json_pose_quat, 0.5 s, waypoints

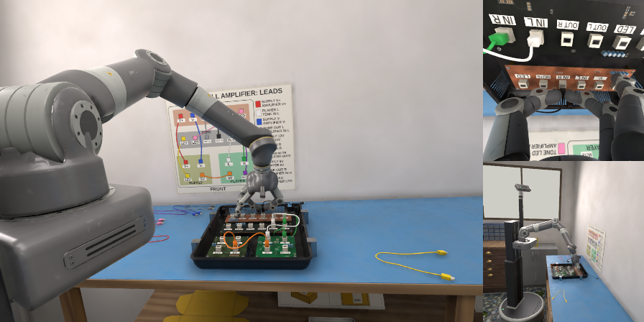R 730 5 59, 28 18 -94, -39 92 6, 4, tips 0 -15 158, 30 95 176, 0 12 161, -30 95 177. Base. Camera -128 -424 437, 85 50 -19, 49 -87 -8
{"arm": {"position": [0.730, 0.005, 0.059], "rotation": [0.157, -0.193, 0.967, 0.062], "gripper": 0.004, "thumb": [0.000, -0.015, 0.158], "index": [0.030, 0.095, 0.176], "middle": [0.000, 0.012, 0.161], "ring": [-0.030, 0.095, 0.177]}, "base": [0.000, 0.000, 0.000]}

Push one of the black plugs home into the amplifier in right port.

{"arm": {"position": [0.730, 0.005, 0.055], "rotation": [0.158, -0.196, 0.965, 0.069], "gripper": 0.000, "thumb": [0.000, -0.008, 0.154], "index": [0.030, 0.094, 0.176], "middle": [0.000, 0.000, 0.154], "ring": [-0.030, 0.094, 0.177]}, "base": [0.000, 0.000, 0.001]}
